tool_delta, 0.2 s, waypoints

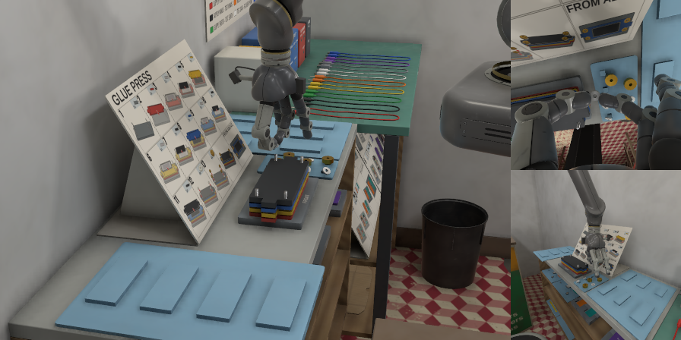R 37 548 1416, 0 100 1, 47 0 88, 10, tips 0 -19 158, 30 100 174, 0 14 160, -30 100 174. Base. Camera 616, 0 39 92, 100 1 0

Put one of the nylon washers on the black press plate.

R476456492500499500490t500503498i500500500m500494497r500500500 B500500500
